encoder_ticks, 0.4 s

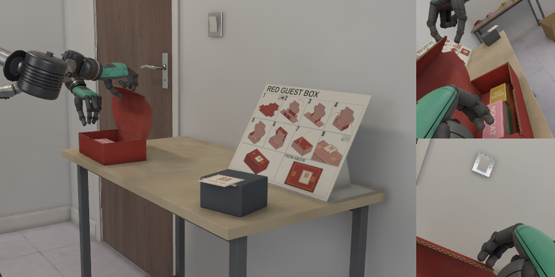R joints 64 55 -70 124 3 -56 91, 564 -90 979, 54 30 -78, 83 -6 55, 31, tips 15 24 124, 24 70 125, 6 70 125, -10 40 66, -21 39 60. L joints 35 31 -21 91 84 -78 -53, 508 117 857, -1 -28 -96, -25 93 -27, 27, tips 15 -26 124, 23 -67 125, 5 -68 125, -10 -41 60, -22 -40 54. Torso joints 240. Base. Camera -123 -1704 1146, 52 84 -18, 85 -52 1
2772,2668,1250,3460,2081,1405,3082,31,15,24,124,24,70,125,6,70,125,-10,40,66,-21,39,60,2447,2406,1804,3085,3003,1165,1450,27,15,-26,124,23,-67,125,5,-68,125,-10,-41,60,-22,-40,54,240,0,0,2048

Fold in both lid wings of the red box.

2776,2816,1292,3365,2439,1709,3070,31,15,23,125,24,70,125,6,71,125,-10,40,66,-22,39,60,2417,2416,1905,3057,3051,1222,1659,31,15,-24,124,23,-70,125,5,-70,125,-10,-39,64,-21,-38,58,240,0,0,2048
